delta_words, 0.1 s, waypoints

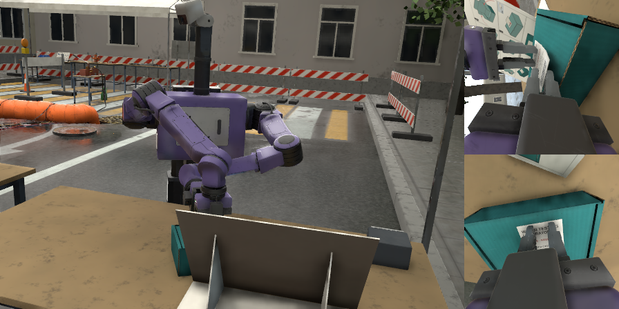R -28 512 1049, 0 100 -1, -96 0 -28, 24. L -57 503 1144, 26 37 -89, -10 93 35, 12. Base. Camera 1388, 1 25 97, 100 -6 0

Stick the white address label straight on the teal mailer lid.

R down 5 tipaway 0 L left 5 away 18 tipaway 0 B500500500
